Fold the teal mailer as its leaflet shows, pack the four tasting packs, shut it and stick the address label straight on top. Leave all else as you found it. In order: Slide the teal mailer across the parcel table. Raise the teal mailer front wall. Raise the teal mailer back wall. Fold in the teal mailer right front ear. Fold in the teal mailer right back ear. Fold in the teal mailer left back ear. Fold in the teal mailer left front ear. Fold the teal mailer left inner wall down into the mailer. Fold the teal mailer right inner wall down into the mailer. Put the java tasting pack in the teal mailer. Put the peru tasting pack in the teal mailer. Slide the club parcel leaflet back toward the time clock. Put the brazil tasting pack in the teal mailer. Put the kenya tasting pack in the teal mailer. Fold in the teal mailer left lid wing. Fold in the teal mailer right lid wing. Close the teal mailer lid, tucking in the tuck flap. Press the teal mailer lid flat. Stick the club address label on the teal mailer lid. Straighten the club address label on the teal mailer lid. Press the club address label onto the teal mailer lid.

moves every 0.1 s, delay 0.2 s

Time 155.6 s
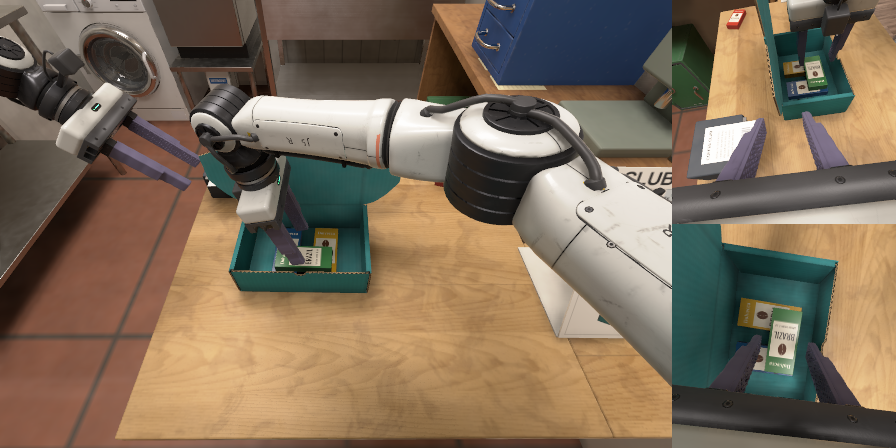C552 R484618334524597500499500400075e536543303 L434598358571571499498500400052e385539285 E500552

R557494487499486497500
R558496489499486497500
R557500497499486497500
R557503505500486497500
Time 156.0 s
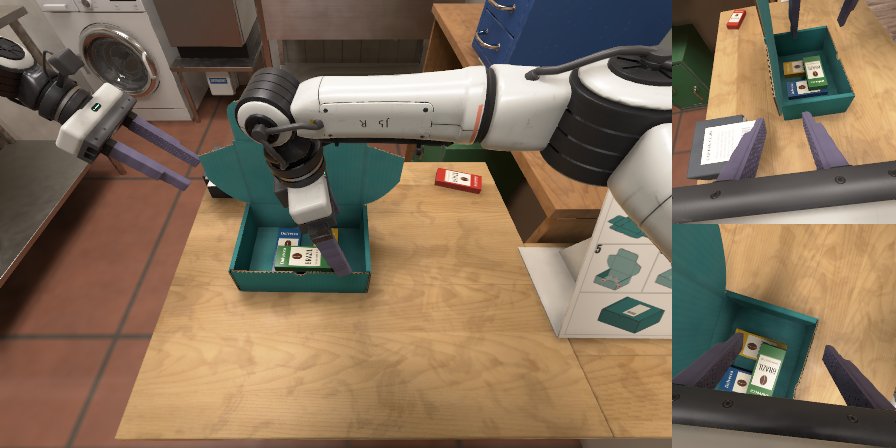C552 R503611329527596506517501401125e558537307 L434598358571571499498500400052e385539285 E500552

R556507512500486497500
R555508516500486497500
R555508518500486497500
R555508519501486497500
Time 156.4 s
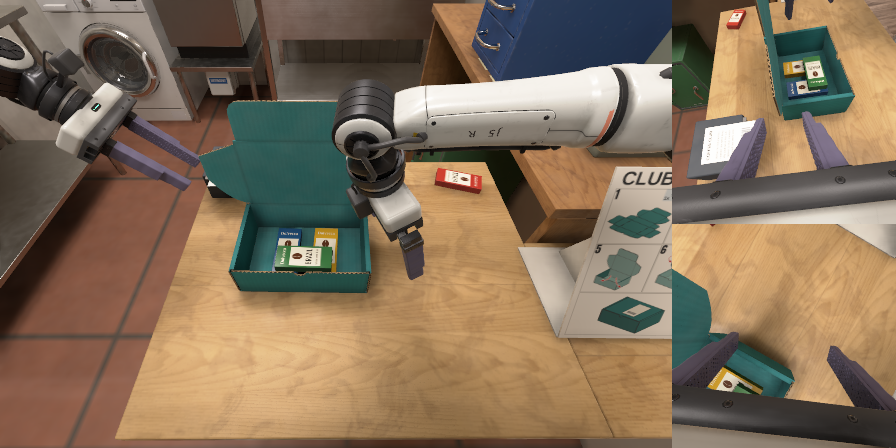C552 R528612331528595513538501408128e581535304 L434598358571571499498500400052e385539285 E500552

R554508519501486497500
R552507521501485498500
R543505528502485498500
R531502537502486498500
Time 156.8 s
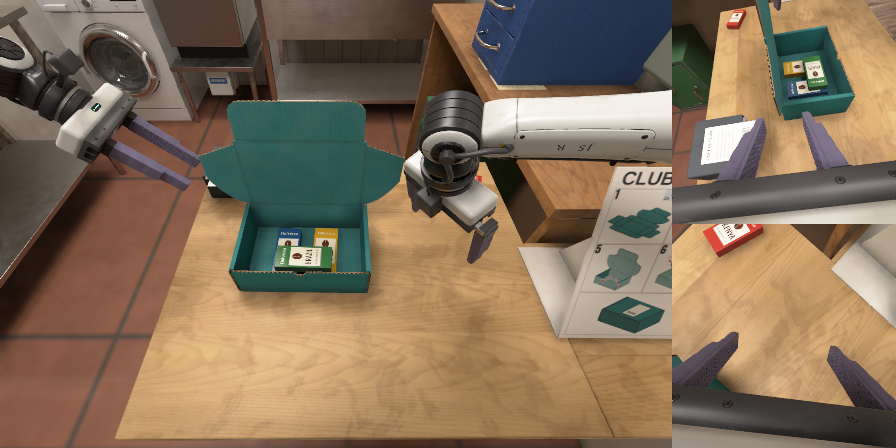C552 R552616339528594520557500418128e600535296 L434598358571571499498500400052e385539285 E500552

R517499548502486498500
R508497556502486498500
R503496559502486498500
R502495559503486498500
